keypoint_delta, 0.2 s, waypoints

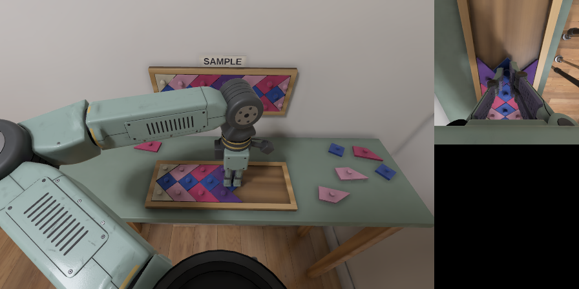R 40 473 310, 0 100 0, 1 0 -100, 10. Base. Camera 510, 0 74 67, 100 0 0

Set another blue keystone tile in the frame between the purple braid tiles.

R499502500500501490500501511
